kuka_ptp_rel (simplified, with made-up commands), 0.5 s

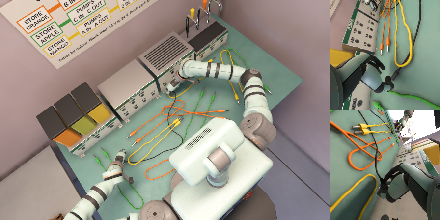R joints 50 57 -39 97 108 -69 -40, 538 -188 40, 31 0 -95, 1 100 1, 2, tips 15 28 90, 16 47 91, 5 38 53. L joints 83 89 -102 137 38 -43 58, 415 245 34, 22 20 -96, -66 75 0, 12, tips 15 -22 91, 14 -57 92, 5 -36 62. Torso joints 211. Base. Camera 54 115 1104, 36 -17 -92, -64 -76 -10

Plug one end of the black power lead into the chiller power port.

R: PTP_REL {A1 1.21, A2 -1.82, A3 -0.38, A4 -2.97, A5 1.33, A6 -1.25, A7 -2.64}
R: GRIP(0.0)
R: SET_thumb({thumb_x 0.0, thumb_y -2.5, thumb_z 1.6})
R: SET_index({index_x -0.7, index_y 2.0, index_z 2.5})
L: PTP_REL {A1 -0.01, A2 0.00, A3 -0.01, A4 -0.05, A5 0.00, A6 0.06, A7 -0.04}
L: GRIP(12.2)
